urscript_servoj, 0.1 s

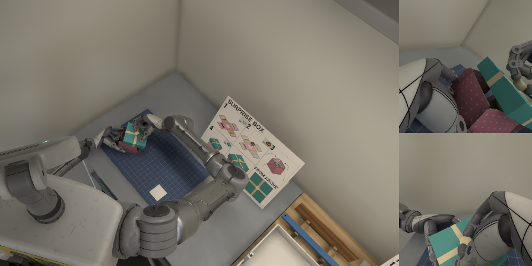R joints 45 37 -61 89 106 -37 -7, 571 6 114, -44 53 -72, 67 73 13, 5, tips 17 36 122, 19 65 123, 7 49 68, -11 47 60. L joints 0 14 -23 96 55 -25 31, 566 58 35, 15 -91 -38, -99 -16 1, 60, tips 10 1 135, 20 -103 136, 7 -48 68, -11 -47 60. Torso joints 878. Base. Camera -110 -305 1393, 51 3 -86, 23 -97 10
servoj([0.7833, 0.6514, -1.0640, 1.5600, 1.8497, -0.6443, -0.1295]) # right
rq_move(243) # right
set_thumb([0.017, 0.036, 0.122]) # right
set_index([0.019, 0.065, 0.123]) # right
set_middle([0.007, 0.049, 0.068]) # right
set_ring([-0.011, 0.047, 0.060]) # right
servoj([0.0053, 0.2412, -0.4098, 1.6714, 0.9654, -0.4323, 0.5476]) # left
rq_move(107) # left
set_thumb([0.010, 0.001, 0.135]) # left
set_index([0.020, -0.103, 0.136]) # left
set_middle([0.007, -0.048, 0.068]) # left
set_ring([-0.011, -0.047, 0.060]) # left
set_torso([0.878])
set_base([0.000, 0.000, 0.0000])

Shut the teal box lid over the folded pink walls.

servoj([0.8460, 0.6493, -1.1602, 1.6006, 1.7606, -0.5758, 0.0028]) # right
rq_move(255) # right
set_thumb([0.018, 0.047, 0.118]) # right
set_index([0.020, 0.054, 0.118]) # right
servoj([0.0059, 0.2438, -0.4126, 1.6675, 0.9745, -0.4260, 0.5413]) # left
rq_move(144) # left
set_thumb([0.002, -0.015, 0.136]) # left
set_index([0.019, -0.089, 0.138]) # left
